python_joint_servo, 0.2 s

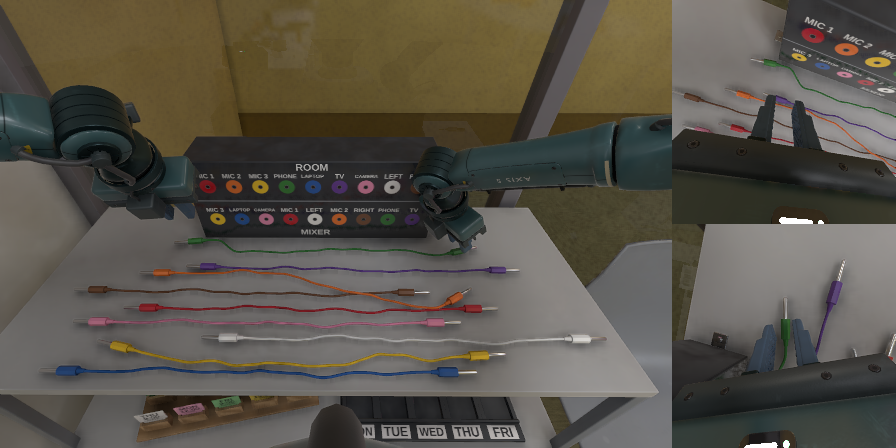R joints 100 24 -125 81 -102 77 -57, 567 -240 838, 21 -44 -87, -90 -44 1, 22. L joints 121 52 -124 114 -104 63 -109, 512 249 957, 47 6 -88, 11 -99 0, 22. Torso joints 343. Base. Head 0 41. Camera 113 0 1279, 75 0 -66, 0 -100 0
right.servo_j([1.741, 0.422, -2.173, 1.409, -1.776, 1.337, -0.986])
right.gripper.move(0.022)
left.servo_j([2.119, 0.909, -2.172, 1.996, -1.816, 1.103, -1.897])
left.gripper.move(0.022)
torso.move(0.343)
base.move(0.000, 0.000, 0.000)
head.move(0.002, 0.719)

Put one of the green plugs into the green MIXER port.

right.servo_j([1.728, 0.416, -2.176, 1.403, -1.781, 1.332, -0.974])
